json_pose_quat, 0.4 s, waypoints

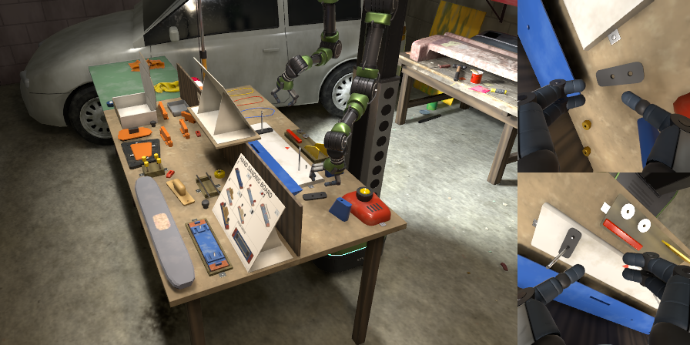R 334 -145 179, 1 1 -100, -64 77 0, 48, tips 0 -33 130, 12 32 131, -12 32 131. L 446 425 67, 34 -40 -85, -74 45 -51, 46, tips 0 32 131, 12 -31 132, -12 -32 133. Base. Camera 1313 1790 1154, -33 -77 -54, -92 40 -1
{"right": {"position": [0.334, -0.145, 0.179], "rotation": [0.006, -0.342, 0.940, 0.004], "gripper": 0.048, "thumb": [0.000, -0.033, 0.130], "index": [0.012, 0.032, 0.131], "middle": [-0.012, 0.032, 0.131]}, "left": {"position": [0.446, 0.425, 0.067], "rotation": [0.061, -0.452, 0.849, -0.266], "gripper": 0.046, "thumb": [0.000, 0.032, 0.131], "index": [0.012, -0.031, 0.132], "middle": [-0.012, -0.032, 0.133]}, "base": [0.000, 0.000, 0.000]}

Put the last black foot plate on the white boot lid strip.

{"right": {"position": [0.332, -0.151, 0.182], "rotation": [0.001, -0.341, 0.940, 0.000], "thumb": [0.000, -0.033, 0.129], "middle": [-0.012, 0.032, 0.130]}, "left": {"position": [0.437, 0.419, 0.045], "rotation": [-0.011, -0.207, 0.969, -0.135], "gripper": 0.044, "thumb": [0.000, 0.033, 0.129], "index": [0.012, -0.032, 0.130], "middle": [-0.012, -0.032, 0.130]}}
